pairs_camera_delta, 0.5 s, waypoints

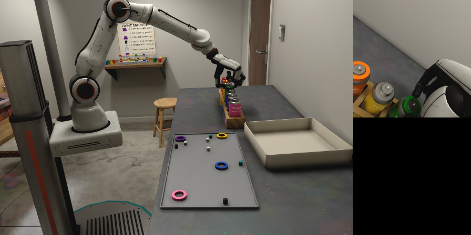R 273 -148 1443, 10 93 35, 99 -6 -10, 22, tips 24 37 155, 24 96 156, 9 64 89, -14 61 79, -32 60 72. Base. Camera 517, -6 -93 -36

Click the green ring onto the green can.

position x=+0 y=-7 z=-3 rotation rx=+0.0 ry=+0.0 rz=+0.1 grip=+4 thumb thumb_x=+0 thumb_y=-4 thumb_z=-1 index index_x=+0 index_y=+3 index_z=-1 middle middle_x=+0 middle_y=-2 middle_z=+7 ring ring_x=+0 ring_y=-2 ring_z=+6 little little_x=+1 little_y=-2 little_z=+5 | base forward=+0 left=+0 turn_left=+0.0
